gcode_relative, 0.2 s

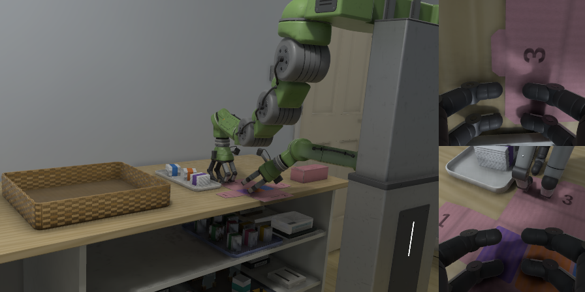R 459 32 817, 63 40 -66, 53 -85 0, 18, tips 18 -17 131, 18 17 131, -18 17 131, -18 -17 130. L 590 51 799, -9 -1 -100, -99 -7 9, 19, tips 18 17 131, 18 -17 130, -18 -17 130, -18 18 131. Base. Camera -723 1012 1242, 80 -57 -18, -57 -82 6

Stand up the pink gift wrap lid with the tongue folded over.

T1 G91 G1 X0.0 Y0.0 Z0.0 A0.0 B0.0 C0.0 S18.7
T1 M100 (ring) 0.0 -1.1 0.5
T2 G91 G1 X-4.9 Y0.1 Z0.5 A0.0 B0.0 C0.0 S18.5
